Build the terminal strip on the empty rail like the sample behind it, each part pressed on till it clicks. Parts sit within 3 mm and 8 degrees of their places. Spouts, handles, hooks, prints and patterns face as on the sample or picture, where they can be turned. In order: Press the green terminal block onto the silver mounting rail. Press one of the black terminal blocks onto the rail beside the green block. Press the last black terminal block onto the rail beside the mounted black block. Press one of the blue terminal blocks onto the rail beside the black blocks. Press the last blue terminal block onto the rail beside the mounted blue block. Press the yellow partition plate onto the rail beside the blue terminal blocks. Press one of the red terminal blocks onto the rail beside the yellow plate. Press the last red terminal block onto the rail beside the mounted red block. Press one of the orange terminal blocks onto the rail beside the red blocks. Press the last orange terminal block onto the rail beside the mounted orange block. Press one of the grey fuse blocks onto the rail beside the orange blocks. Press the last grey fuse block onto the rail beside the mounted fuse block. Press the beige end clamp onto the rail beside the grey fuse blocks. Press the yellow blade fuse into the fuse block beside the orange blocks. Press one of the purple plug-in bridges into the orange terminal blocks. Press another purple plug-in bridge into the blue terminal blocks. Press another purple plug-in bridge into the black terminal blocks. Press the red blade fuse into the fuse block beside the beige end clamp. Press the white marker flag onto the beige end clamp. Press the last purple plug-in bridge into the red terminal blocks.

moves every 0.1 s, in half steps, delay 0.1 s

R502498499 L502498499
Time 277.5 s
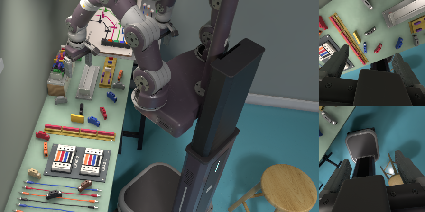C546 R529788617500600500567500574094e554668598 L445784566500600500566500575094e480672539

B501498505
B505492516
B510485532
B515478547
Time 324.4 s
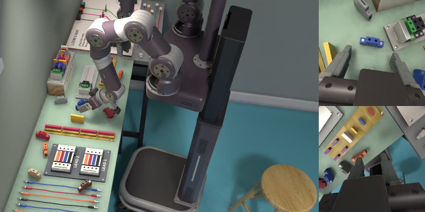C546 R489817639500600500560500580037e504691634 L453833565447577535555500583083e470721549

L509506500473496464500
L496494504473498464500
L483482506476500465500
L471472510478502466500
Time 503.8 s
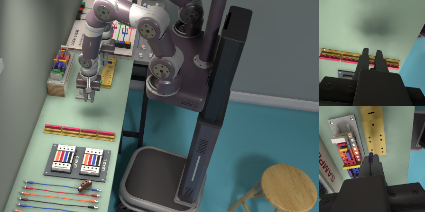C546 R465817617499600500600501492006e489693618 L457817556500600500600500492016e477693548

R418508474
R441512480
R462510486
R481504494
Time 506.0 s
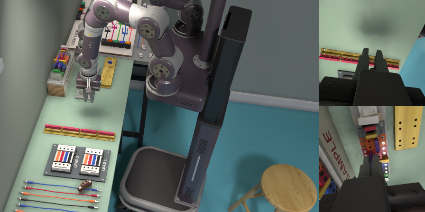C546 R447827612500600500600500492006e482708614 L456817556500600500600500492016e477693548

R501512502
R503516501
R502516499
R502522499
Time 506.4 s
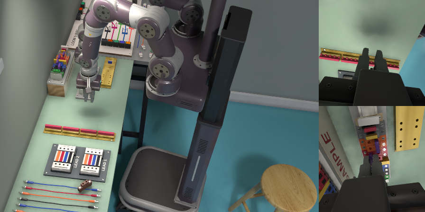C546 R447828612500600500600500492006e481710614 L457817556500600501600500492016e477693548

R501526502
R501518502
R501510502
R501504502
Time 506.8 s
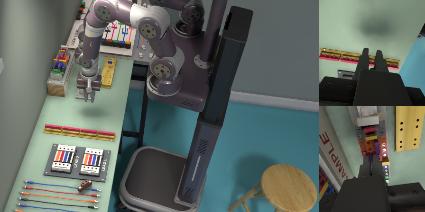C546 R447829612500600499600500493007e481711614 L457817556500600501600500492016e476693548

R501496502
hold
hold
hold
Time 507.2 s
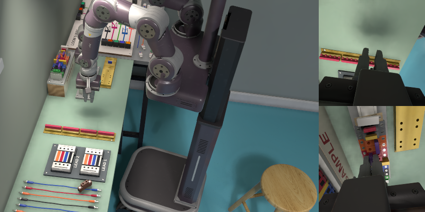C546 R447829612500600499600500492007e481710614 L456817556500600501600500492016e477693548

hold
R501496502501500502509 L503498501500500500540
L503498501500500500540
L503498501500500500540
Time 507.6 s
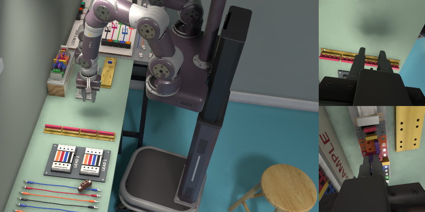C546 R447829612499600499600501492016e481710614 L456816556500600501600500492044e477692548

L502500499500500500538
R502498499
hold
R502494499
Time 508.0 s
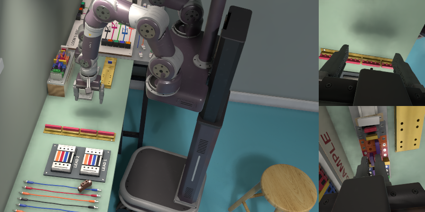C546 R447829612499600500600501492016e481710614 L456817556500600501600500492094e476693548

R503480501
R503462501
R503440501
R507424501
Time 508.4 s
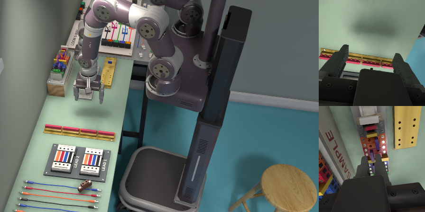C546 R447823612499600500600501492016e482707614 L456817556500600501600500492094e476693548

R526410503
R549408504500500500540
R579442505501500497540
R597482507501500497540
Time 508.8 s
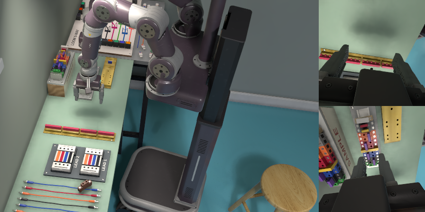C546 R454806613498600500600502492044e490690614 L456817556500600501600500492094e476693548

R586506506499500498538
R558512504
R530508503
R512502501
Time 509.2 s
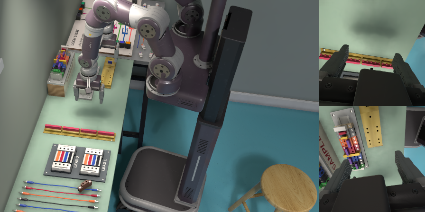C546 R469807614499600500600501492094e495684615 L456817556500600501600500492094e476693548

hold
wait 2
L503498501
L504498503
hold
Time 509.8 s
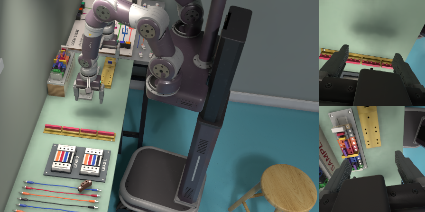C546 R469807614500600500600500492094e495684615 L456817556500600501600500493094e476693548

hold
hold
hold
hold
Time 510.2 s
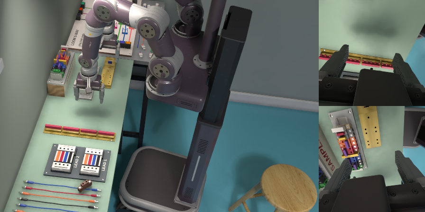C546 R469807614500600500600500492094e495684615 L457817556500600501600500492094e477693548

hold
hold
hold
hold
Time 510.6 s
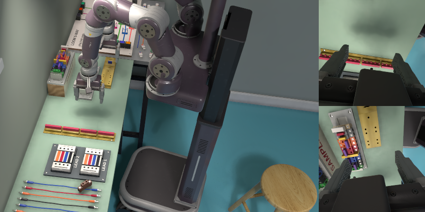C546 R469807614500600500600500493094e495684615 L457817556500600501600500492094e477693548

done
